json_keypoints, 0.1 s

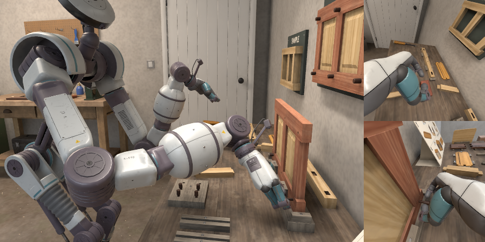R 868 -293 61, 59 14 -80, 3 -99 -16, 12, tips 24 35 133, 26 81 135, 9 55 92. L 646 302 259, 73 -13 -68, -2 -98 18, 12, tips 24 -35 133, 26 -81 136, 9 -54 93. Base. Camera 709 -1045 466, -18 96 -22, 98 18 -2
{"right": {"points": [798.1, -310.3, 156.4, 867.9, -277.2, 63.2, 868.9, -308.8, 58.1], "thumb": [23.7, 35.5, 133.3], "index": [25.8, 81.0, 135.2], "middle": [8.9, 54.7, 92.3]}, "left": {"points": [559.0, 318.2, 339.6, 645.9, 286.6, 261.4, 646.3, 317.9, 255.7], "thumb": [24.1, -35.2, 133.1], "index": [25.8, -80.6, 135.5], "middle": [8.6, -54.2, 92.9]}, "base": [0.0, 0.0, 0.000]}

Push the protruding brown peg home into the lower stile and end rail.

{"right": {"points": [793.5, -310.3, 156.4, 863.3, -277.4, 63.1, 864.2, -308.5, 58.2], "thumb": [23.8, 35.6, 133.3], "index": [25.6, 80.9, 135.1], "middle": [8.9, 53.9, 91.6]}, "left": {"points": [559.0, 318.2, 339.6, 645.9, 286.7, 261.3, 646.3, 317.8, 255.7], "thumb": [24.6, -35.7, 132.8], "index": [25.6, -80.9, 136.1], "middle": [8.6, -54.4, 92.2]}, "base": [-0.1, 0.0, 0.000]}
